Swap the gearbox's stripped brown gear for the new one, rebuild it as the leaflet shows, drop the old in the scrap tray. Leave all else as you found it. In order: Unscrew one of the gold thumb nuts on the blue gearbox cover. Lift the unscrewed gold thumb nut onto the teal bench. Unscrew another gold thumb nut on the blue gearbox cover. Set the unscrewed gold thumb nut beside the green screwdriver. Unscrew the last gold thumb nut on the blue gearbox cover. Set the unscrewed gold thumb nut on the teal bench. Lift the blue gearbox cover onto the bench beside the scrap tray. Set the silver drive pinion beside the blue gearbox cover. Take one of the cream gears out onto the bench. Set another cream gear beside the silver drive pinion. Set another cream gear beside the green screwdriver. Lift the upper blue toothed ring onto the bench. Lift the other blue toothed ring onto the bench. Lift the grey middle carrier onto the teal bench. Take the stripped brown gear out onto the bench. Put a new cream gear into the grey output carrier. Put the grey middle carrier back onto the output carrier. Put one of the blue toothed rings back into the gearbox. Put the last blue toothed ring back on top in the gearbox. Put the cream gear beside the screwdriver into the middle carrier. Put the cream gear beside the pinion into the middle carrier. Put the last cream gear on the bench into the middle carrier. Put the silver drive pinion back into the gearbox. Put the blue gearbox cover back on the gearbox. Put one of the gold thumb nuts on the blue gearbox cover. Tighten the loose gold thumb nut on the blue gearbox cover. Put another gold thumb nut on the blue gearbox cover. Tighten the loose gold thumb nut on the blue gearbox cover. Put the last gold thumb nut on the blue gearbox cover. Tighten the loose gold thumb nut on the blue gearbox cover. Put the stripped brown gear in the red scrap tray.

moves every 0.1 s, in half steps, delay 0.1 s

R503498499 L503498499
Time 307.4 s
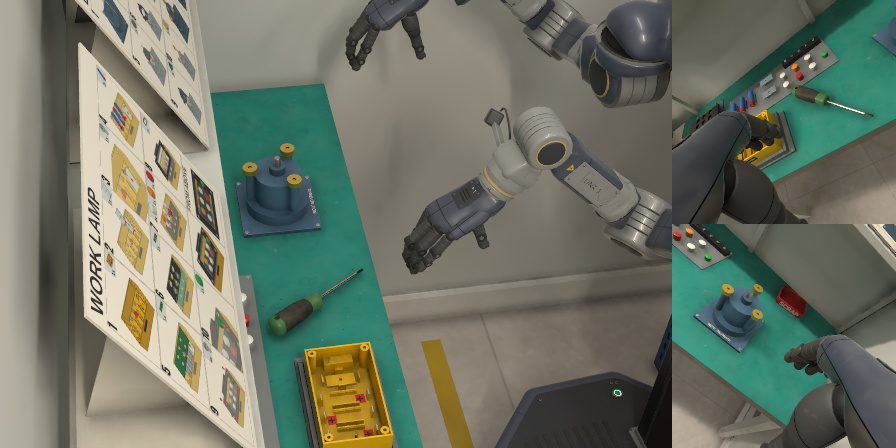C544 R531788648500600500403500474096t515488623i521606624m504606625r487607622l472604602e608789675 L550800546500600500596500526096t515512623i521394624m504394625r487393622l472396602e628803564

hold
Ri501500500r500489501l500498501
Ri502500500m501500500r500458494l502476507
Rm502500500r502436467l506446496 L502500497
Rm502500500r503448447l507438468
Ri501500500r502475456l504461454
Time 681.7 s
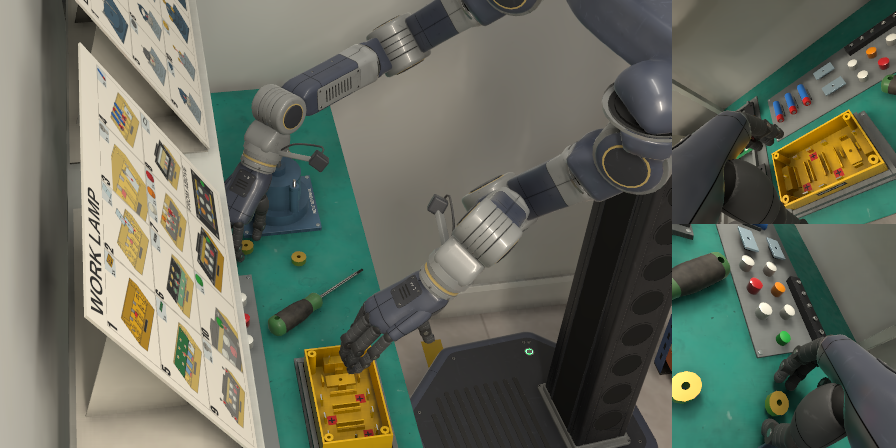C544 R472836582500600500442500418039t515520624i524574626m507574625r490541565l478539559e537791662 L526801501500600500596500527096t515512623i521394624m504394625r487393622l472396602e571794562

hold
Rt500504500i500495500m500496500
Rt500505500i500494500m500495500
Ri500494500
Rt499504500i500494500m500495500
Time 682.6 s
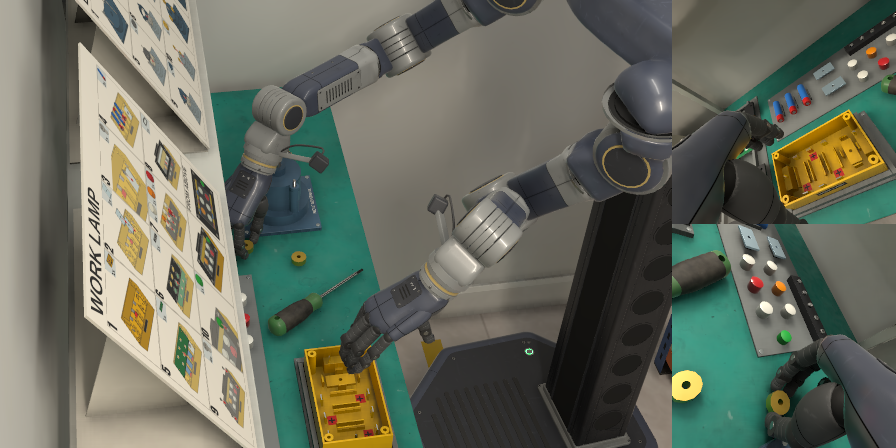C544 R472836582500600500442500418021t515528624i524562626m507564625r490541565l478539559e537791662 L526801501500600500596500527096t515512623i521394624m504394625r487393622l472396602e571794562

Rt500499500i500498499m500498500
Rt501505499i499497499m499499499
Rt501510497i499496498m499497498r500500498l501500498
Rt502515496i499494498m499495498r500500497
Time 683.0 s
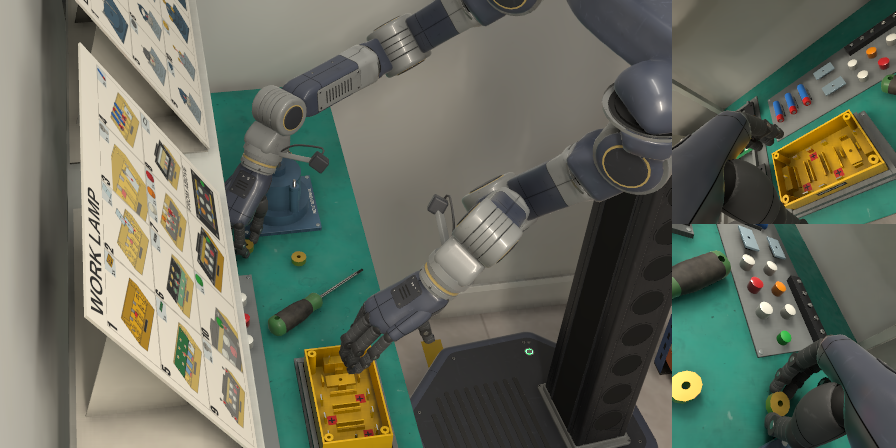C544 R472836582500600500442500418019t515528624i524560626m506562625r490541565l478539559e537791662 L526801500500600500596500527096t515512623i521394624m504394625r487393622l472396602e571794562

Rm500495498l501501497
R503492499i499493498m500494498r500500497
R503482499500498500500t501512497r500500497l501500498
R501474503500496500500l500500498
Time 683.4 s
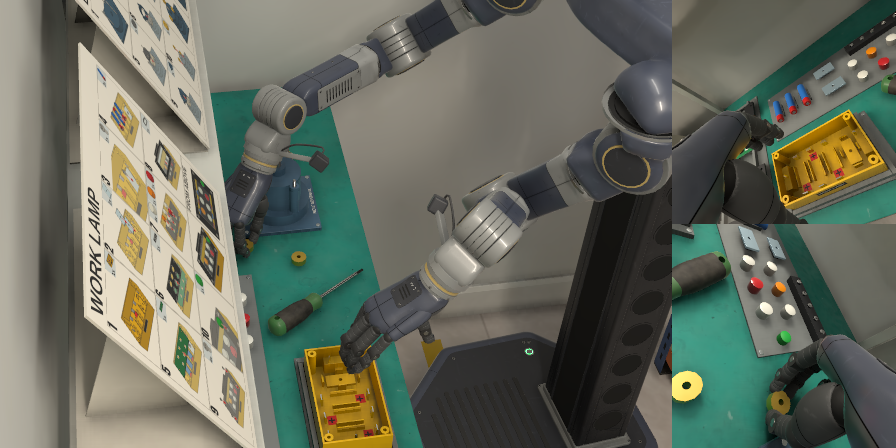C544 R472836582500600500443500418016t515530624i524560625m506562625r490541562l479540556e537791662 L526801501500600500596500527096t515512623i521394624m504394625r487393622l472396602e571794562

R500468507500490500500r500500497l500500498
R502456518500482500500e482476519
R504444529500472500500r500501497l500501498e481468528
R503440538500466500500
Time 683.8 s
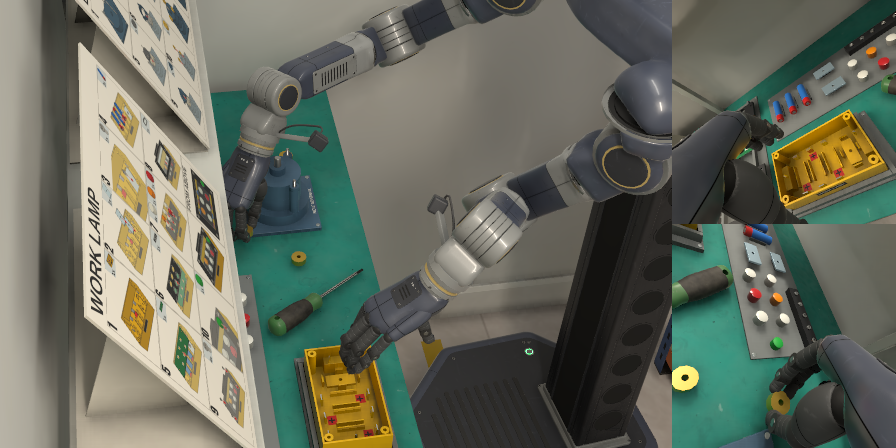C544 R472827585500600500452500412016t515530624i524560626m506562625r490541559l479540554e535787664 L526801500500600500596500527096t515512623i521394624m504394625r487393622l472396602e571794562

R503442543498464499500
R502448547498464499500r500501498l500501498
R504450548500462500500
R505452547501462498500
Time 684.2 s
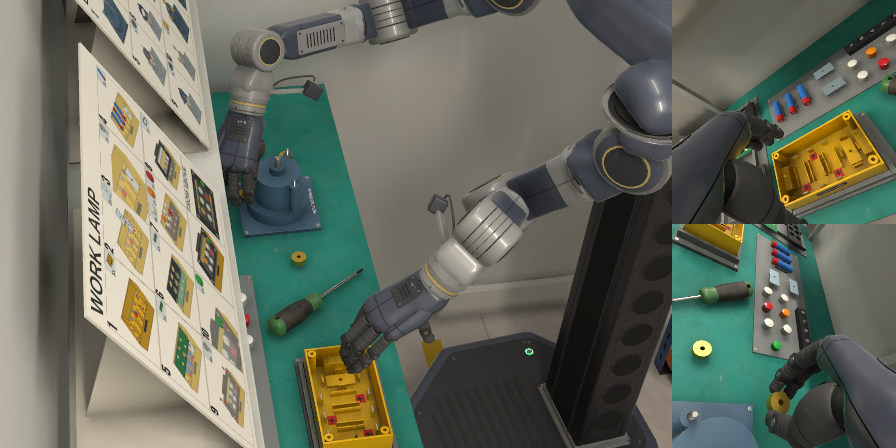C544 R472816594500600500477499403016t515530624i524560626m506562625r490542557l478542551e532781670 L526801501500600500596500527096t515512623i521394624m504394625r487393622l472396602e571795562

R505458544501464498500
R503470543500464500500
R502484540500464500500
R502502526501474498500e487482501
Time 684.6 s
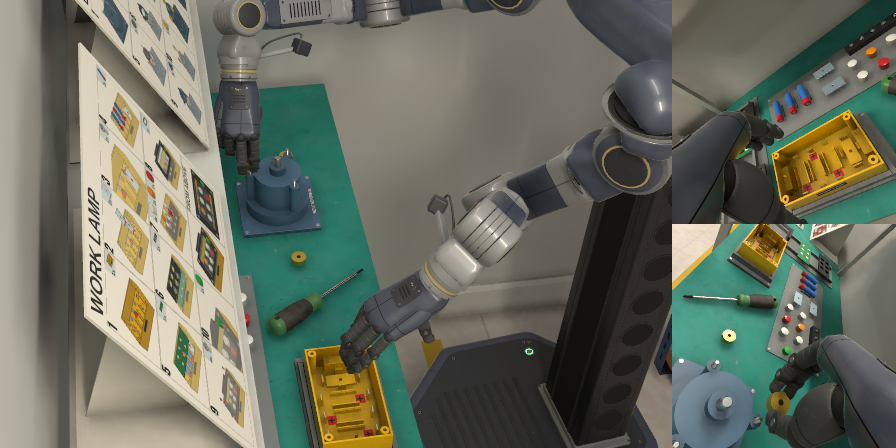C544 R472808604500600500505500400016t515530624i524560626m506562625r490542556l478542551e529775673 L526801501500600500596500527096t515512623i521394624m504394625r487393622l472396602e571795562

R502514511501484498500
R505514503
R504504501500498500500
hold
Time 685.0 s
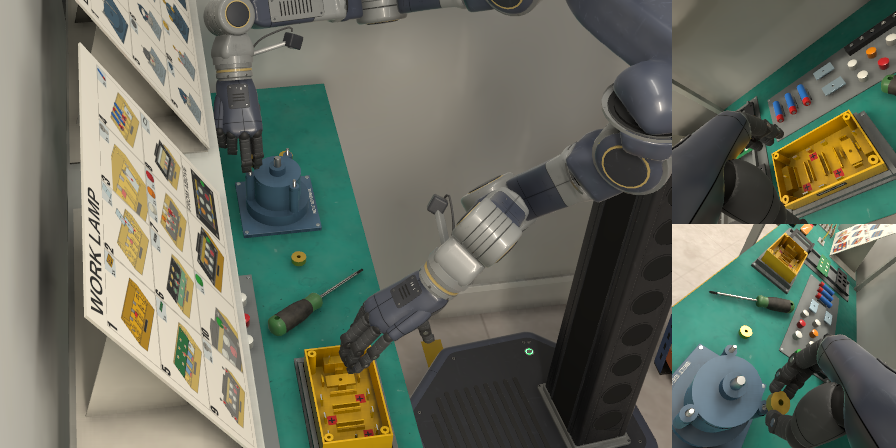C544 R473810607500600500516500401016t515530624i524560626m506562625r490542556l478542551e528773673 L526801501500600500596500527096t515512623i521394624m504394625r487393622l472396602e571795562

hold
R504500498502500501500
R504504498
R504510498t500512497r499501500
R503514499
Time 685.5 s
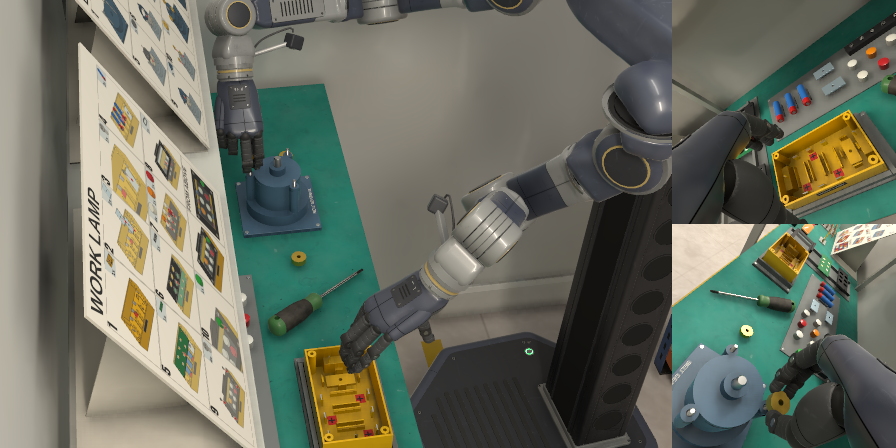C544 R473811607500600500516500401016t515530624i524560626m506562625r490542556l478542551e528773673 L526801501500600500596500527096t515512623i521394624m504394625r487393622l472396602e571795562

R503512499
R501510498
hold
hold
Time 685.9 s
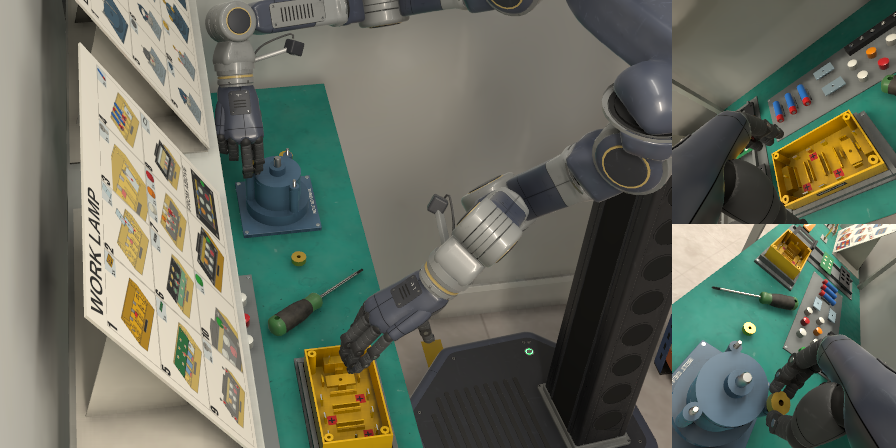C544 R473814607500600500516500401016t514529624i524559625m506562625r490543556l478542551e529775673 L526801501500600500596500527096t515512623i521394624m504394625r487393622l472396602e571795562

hold
Rt500506499i499497499m500497499
R501498498500502500500t499500500i500499500m500499500
R501498498500506500500t500501500i500499500m499500500
R500498500500514500500t500501500i500499500m500499500
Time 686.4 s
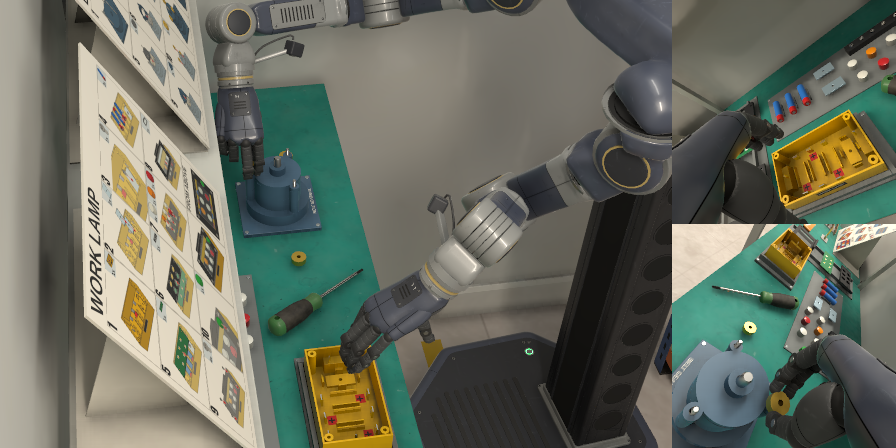C544 R473814607500600500515500401018t514528625i524560626m506562625r490543556l478542551e529775673 L526801501500600500596500527096t515512623i521394624m504394625r487393622l472396602e571795562

R500500500500544500500i500499500m500499500
R502500501500576500500e553532525
R503500499502594501500
R503500499502602501500t501502499i499498499m500499499
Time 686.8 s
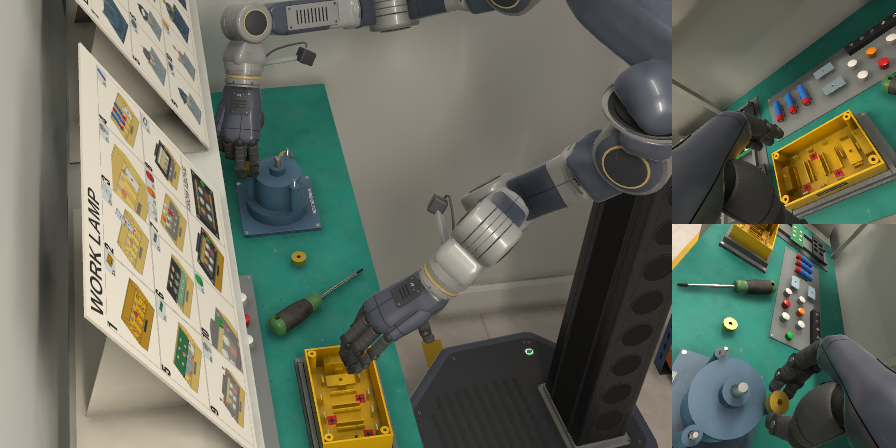C544 R473814607500600500483500401019t514528625i525561626m506563626r490543556l478542551e535779676 L526801501500600500596500527096t515512623i521394624m504394625r487393622l472396602e571794562

R501500498500604500500
R500500500499602502500t501502499
R500498500499570502500i499498499
R500498500500530500500
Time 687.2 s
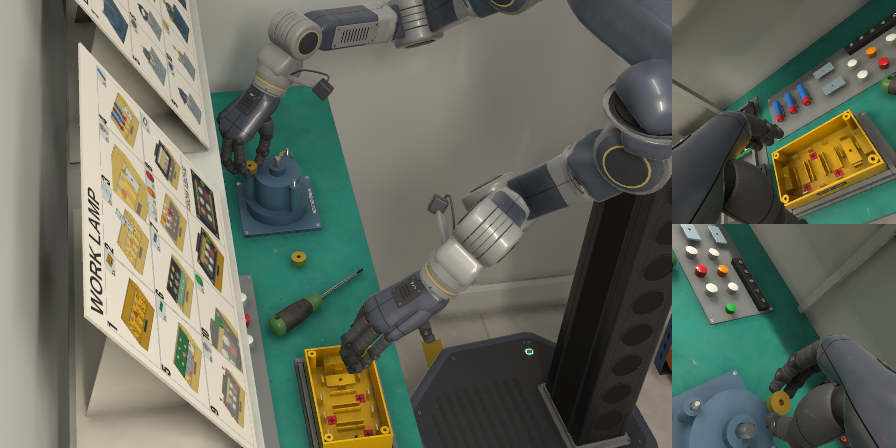C544 R473814607500600500420500441019t514528624i524560626m506563625r490543556l478542551e545788675 L526801501500600500596500527096t515512623i521394624m504394625r487393622l472396602e571794562

Rt501503499m500498499
R502498501502500501500t502502500m500499499r500498505l501498504
Rt502507499i499496499m500498499r501498509l501497508
Rt501509498i499495499m500497499r500499504l500499503
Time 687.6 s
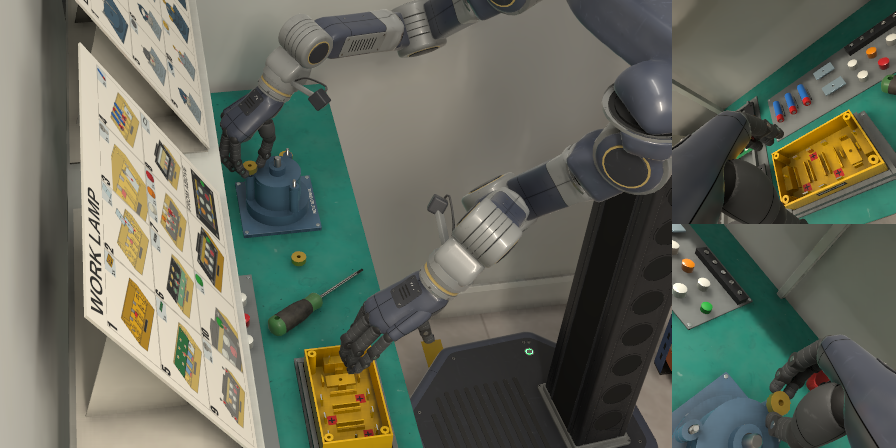C544 R472814607500600500412500452019t514528624i524560625m506563625r490543556l478542551e545790673 L526801501500600500596500527096t515512623i521394624m504394625r487393622l472396602e571794562

Rt500503499i500498499m500498499r500501499l500501499
Rt499499500i500501500m500501500r500500495
Rt499497500i500502500m500502500r500500496
Rt500496500i500503500m500504500r500500498l500501498
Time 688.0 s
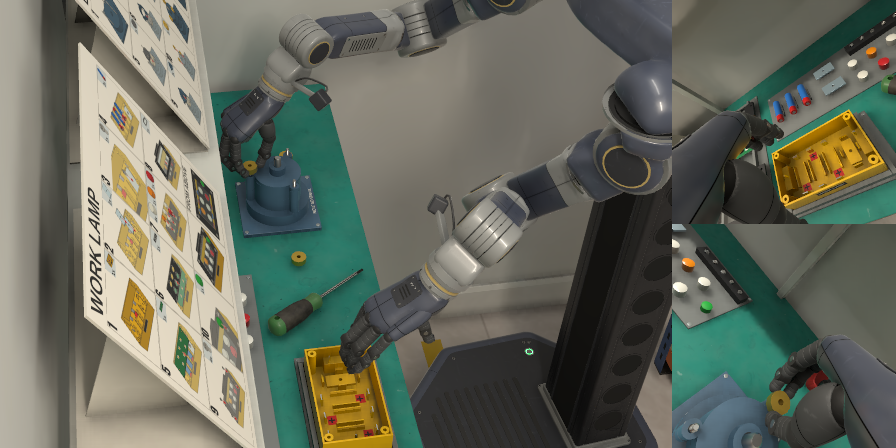C544 R473814607500600500413500451019t515528624i525561625m506563625r490541560l478541554e545790674 L526801501500600500596500527096t515512623i521394624m504394625r487393622l472396602e571794562

Rt500495500i500504500m500505500r500501498
Rt500498500
Ri500505500r500501500
R501498498i499505500m500501500r500498503l500500502
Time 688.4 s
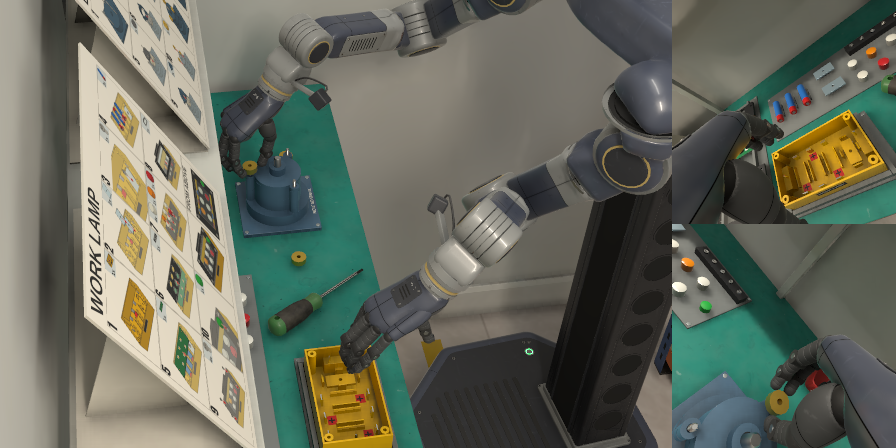C544 R472814607500600500413500452028t514524624i524565626m506568625r490542557l478542552e545789674 L526801501500600500596500527096t515512623i521394624m504394625r487393622l472396602e571794562

R493498503r500499506l501497503e492492504
R486498507t501500500r500500505l500499503e488488507
R490500501r500500503
R500500486r500500502l501499503
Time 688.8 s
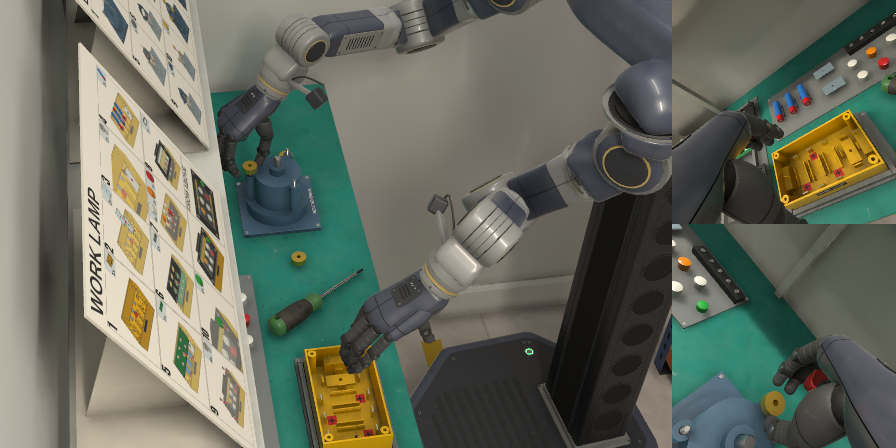C544 R471814608500600500413500451030t515524624i524570626m506569625r490541562l478540555e544788674 L526801501500600500596500527096t515512623i521394624m504394625r487393622l472396602e571795562

R504500479t500502500r500500502
R506498477t501504500r500500502l501499503
R504498476t502506500r500500502
R498498477t503508500
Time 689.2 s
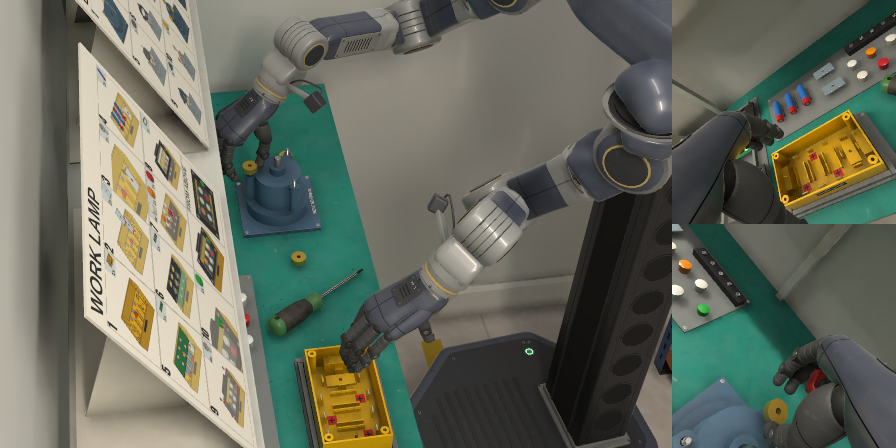C544 R470814606500600500413500451035t513519625i524570626m506569625r490541564l479539557e543788673 L526801501500600500596500527096t515512623i521394624m504394625r487393622l472396602e571795562

R492498483t504510499l500500501
R487498487t502511499
R483498493t501511498
R482498502t498509498
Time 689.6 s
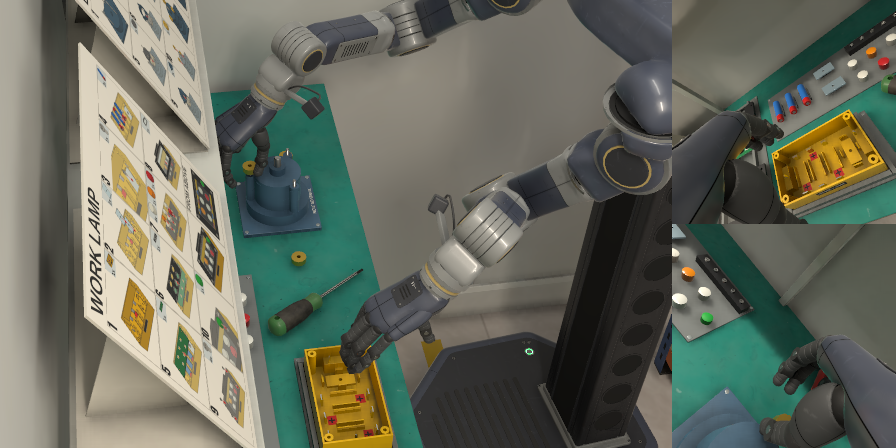C544 R470814601500600500413500451032t518522625i524570626m506569625r490541565l479539559e540787671 L526801500500600500596500527096t515512623i521394624m504394625r487393622l472396602e571795562

R483498511
R487498516t496500500
R491500518t495498500
R494500520t494495501
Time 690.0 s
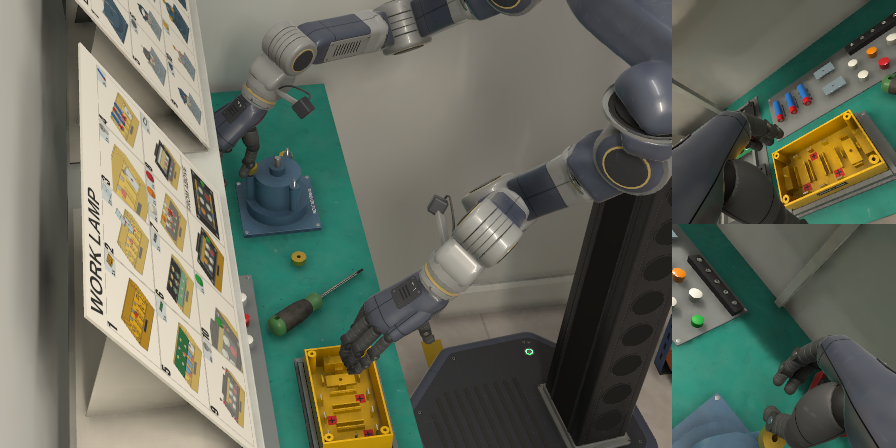C544 R466814601500600500413500451023t519532623i524570626m506569625r490541566l479539559e538786671 L526801500500600500596500527096t515512623i521394624m504394625r487393622l472396602e571795562

R500500522t493493501
R506500523t494490501
R514502519t495488502
R518502512t497487502
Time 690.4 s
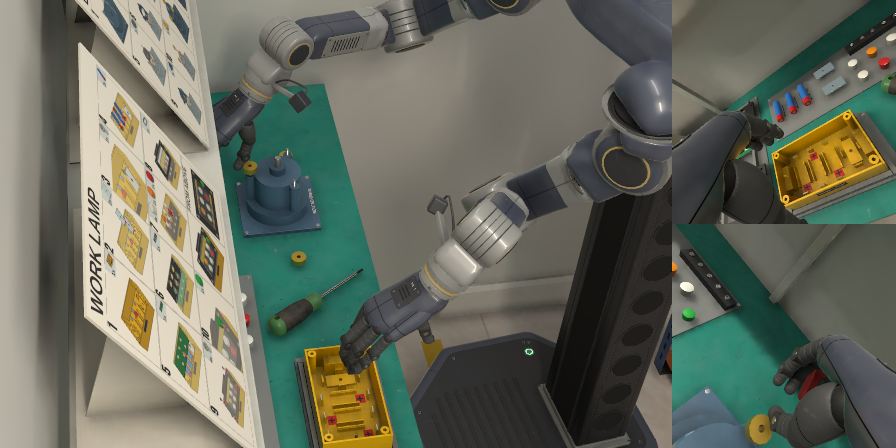C544 R465814606500600500413500452021t514533622i524570626m506569625r490541566l479539559e540786672 L526801500500600500596500527096t515512623i521394624m504394625r487393622l472396602e571795562

R521500504t500487502
R522500496t502490501e508502506
R518498491t503495501
R516498487t504499501
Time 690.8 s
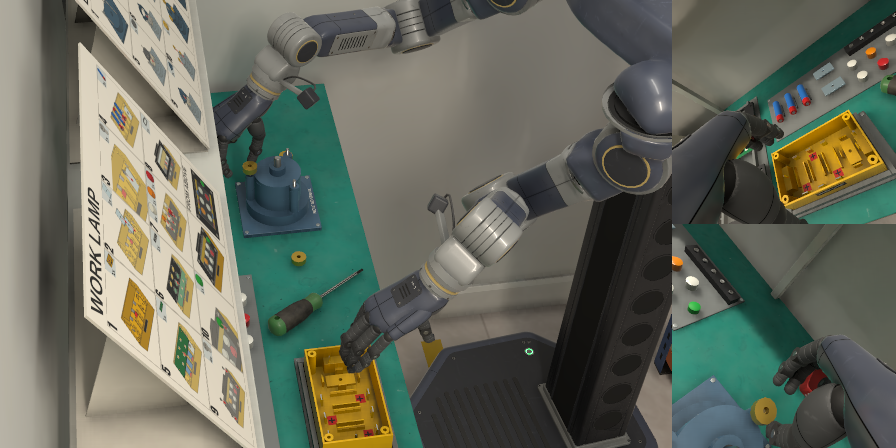C544 R468814608500600500413500451035t510519624i524570626m506569625r490541566l479539559e543788674 L526801501500600500596500527096t515512623i521394624m504394625r487393622l472396602e571795562

R513500484t503505500
R509500482t502507500
R503498481t502508499
R498498482t502508499
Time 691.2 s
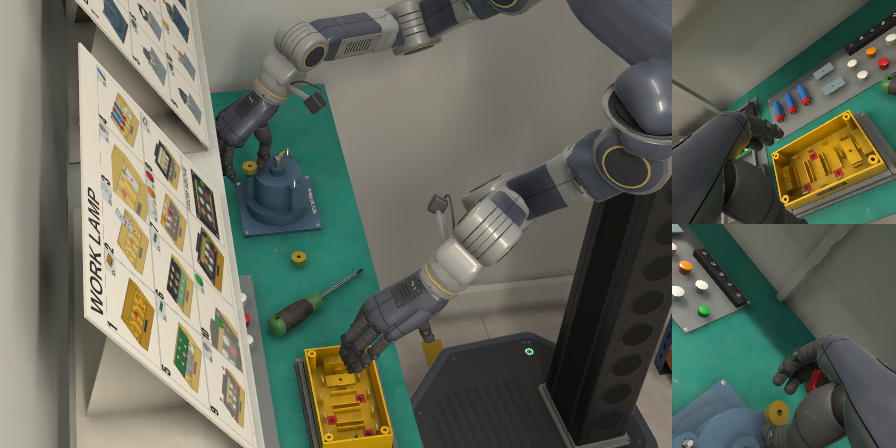C544 R471814604500600500413500451036t514518625i524570626m506569625r490541566l479539559e543788673 L526801501500600500596500527096t515512623i521394624m504394625r487393622l472396602e571795562

R491498484t502509499
R486498488t501510498
R482498495t500510498
R481498504
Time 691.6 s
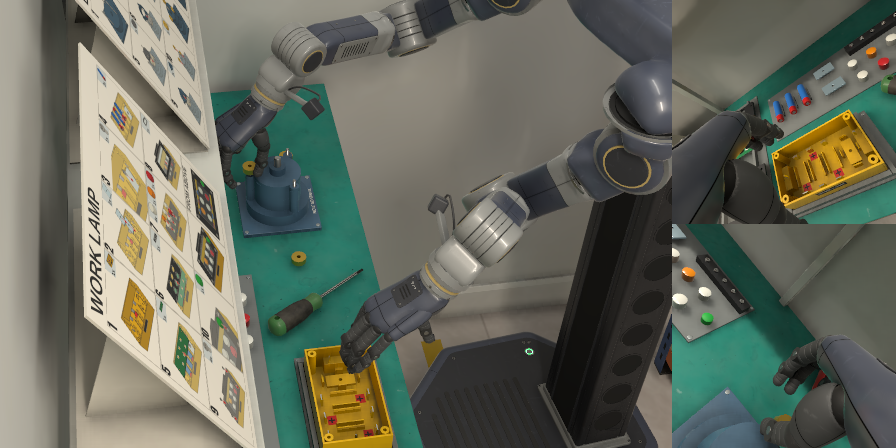C544 R470814601500600500413500451032t517522625i524570626m506569625r490541566l479539559e540788671 L526801501500600500596500527096t515512623i521394624m504394625r487393622l472396602e571795562

R482498512t497504499
R487498516t496500500
R489498519t495498500
R493500522t494496501
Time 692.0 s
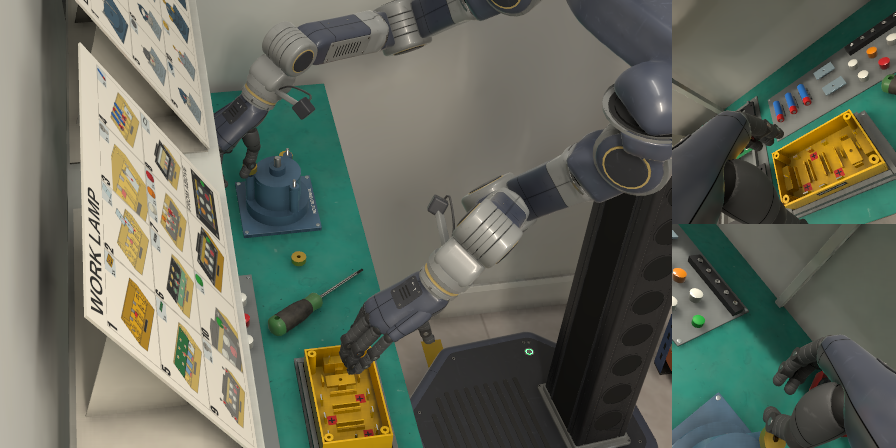C544 R466814602500600500413500451023t519531623i524570626m506569625r490541566l479539559e538787671 L526801500500600500596500527096t515512623i521394624m504394625r487393622l472396602e571795562

R499500523t493493501
R505500525t493491502
R513502521t494488502
R518502512t497486503
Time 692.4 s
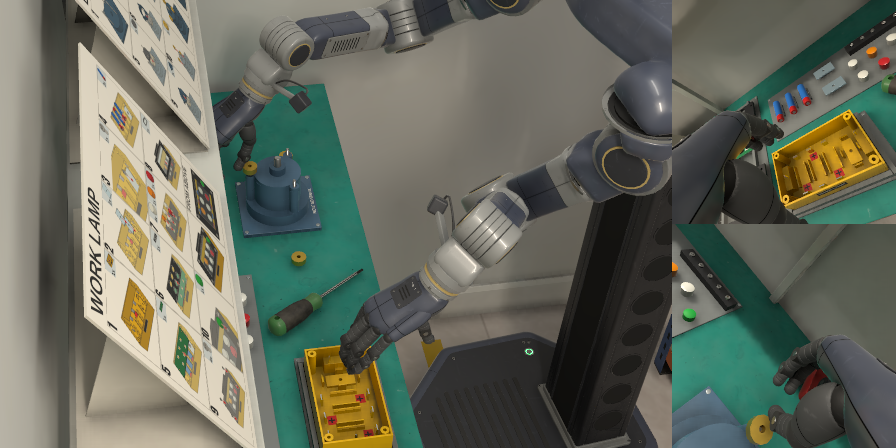C544 R465814605500600500413500452020t515534622i524570626m506569625r490541566l479539559e540787672 L526801500500600500596500527096t515512623i521394624m504394625r487393622l472396602e571795562

R521502504t500486502
R521500497t503489502e508500506
R519498493t504495501
R515498488
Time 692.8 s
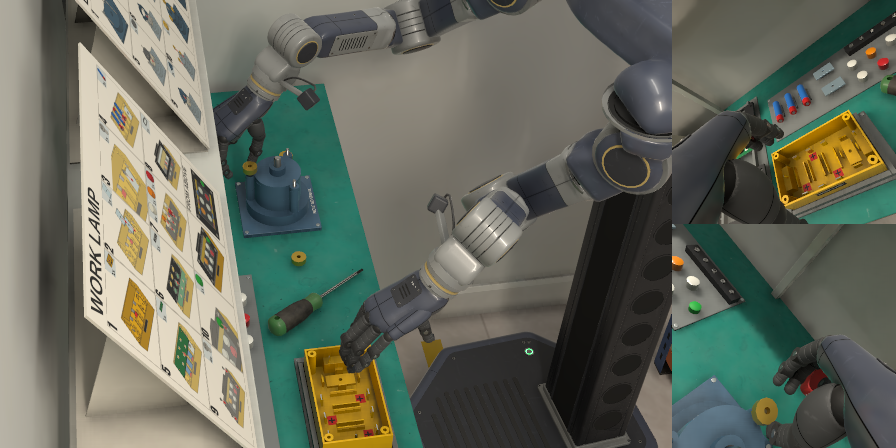C544 R468814607500600500413500451035t510519625i524570626m506569625r490541566l479539559e543788674 L526801501500600500596500527096t515512623i521394624m504394625r487393622l472396602e571794562

R511498483t503505500
R509500482t502507499
R505500482t502508499
R498498482t502508499
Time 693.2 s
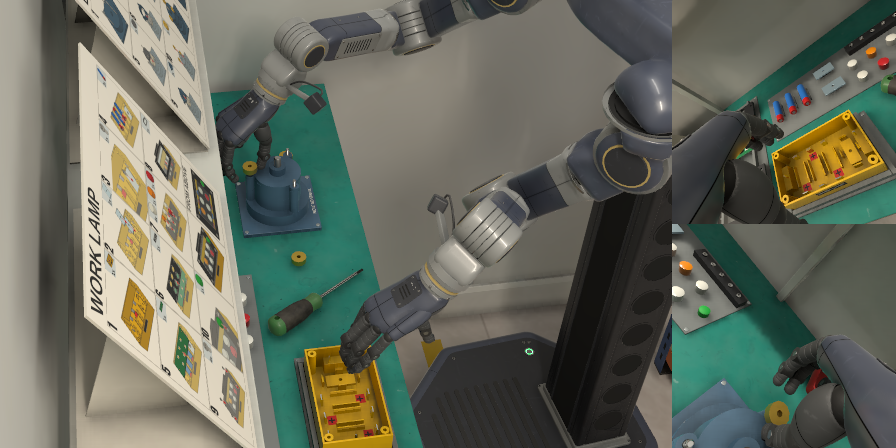C544 R471814604500600500413500451036t514518625i524570626m506569625r490541566l479539559e543788673 L526801501500600500596500527096t515512623i521394624m504394625r487393622l472396602e571794562

R491498484t501508499
R486498488t501509499
R482498495t500509498
R481498504t499508498
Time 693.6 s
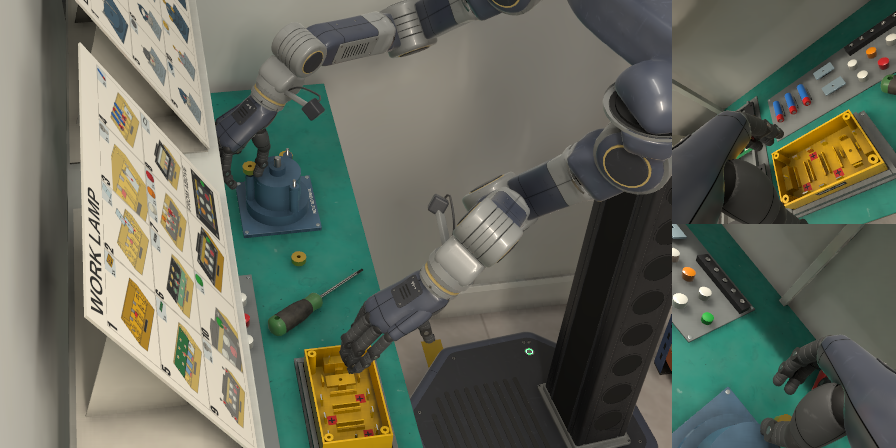C544 R470815601500600500413500451032t517522625i524570626m506569625r490541566l479539559e540788671 L526801501500600500596500527096t515512623i521394624m504394625r487393622l472396602e571794562

R482498512t497506498
R484496516
R489498519t494500500
R493500522t493497501
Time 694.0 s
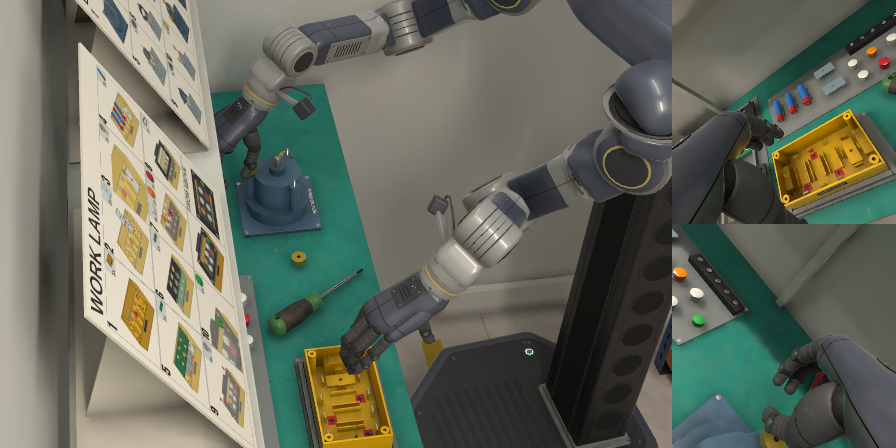C544 R466814602500600500413500451023t520531623i524570626m506569625r490541566l479539559e538787671 L526801500500600500596500527096t515512623i521394624m504394625r487393622l472396602e571794562

R499500523t493494502
R505500525t493491502
R511500519t495488502
R518502512t497487502
